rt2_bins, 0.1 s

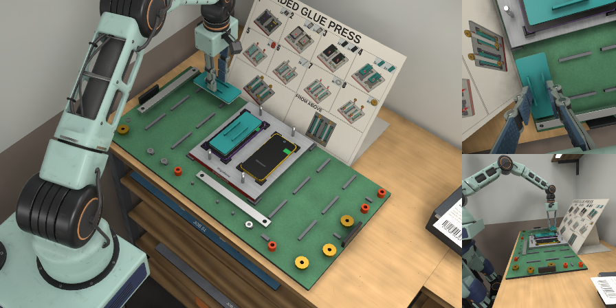R 644 119 76, 0 0 -100, -99 11 0, 29. Base. Camera -250 -516 1137, 52 34 -78, 56 -83 1

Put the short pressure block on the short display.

0 124 120 134 128 128 141 219 128 128 128
